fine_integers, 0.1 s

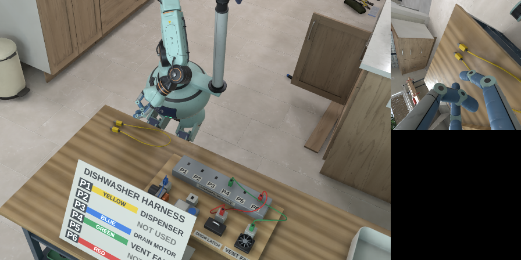R 342 46 118, 41 -54 -74, -5 80 -60, 26, tips 0 28 103, 15 9 147, -15 8 147. Base. Camera 1374 736 1333, -64 -26 -72, -46 88 9
34177,4589,11781,-2477,26101,-8641,2573,0,2825,10256,1492,852,14660,-1503,826,14667,0,0,0

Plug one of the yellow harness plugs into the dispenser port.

33907,959,8006,-3301,27135,-10602,2535,0,2826,10179,1482,850,14664,-1552,826,14629,0,-7,0
